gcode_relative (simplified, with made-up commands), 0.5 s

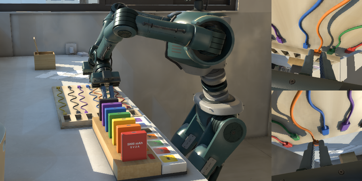R 469 -264 44, 11 -68 -73, 99 15 1, 12. L 408 126 44, -12 68 -72, -99 -17 0, 15. Base. Camera 482 1477 431, -13 -96 -25, -99 13 1

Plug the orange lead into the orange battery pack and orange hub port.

T1 G91 G1 X21.4 Y64.3 Z67.7 A24.4 B0.6 C-7.8 S0.2
T2 G91 G1 X-12.3 Y6.3 Z34.0 A-21.9 B-7.3 C17.2 S0.2
